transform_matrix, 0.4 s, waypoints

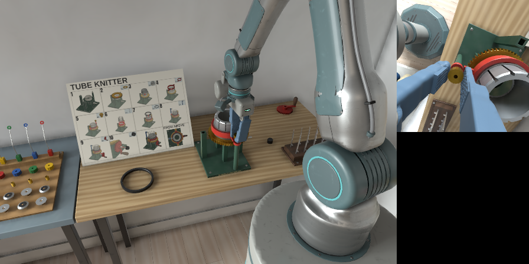R 386 176 155, -1 1 -100, 93 36 -1, 23. Base. Camera -370 258 727, 80 4 -60, 4 -100 -3
matrix: -0.362 0.932 -0.015 0.386 0.932 0.362 0.008 0.176 0.013 -0.011 -1.000 0.155; gripper: 0.023
base: 0.000 0.000 0.000

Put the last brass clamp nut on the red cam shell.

matrix: 0.535 0.845 -0.008 0.387 0.845 -0.535 0.007 0.165 0.002 -0.010 -1.000 0.155; gripper: 0.000
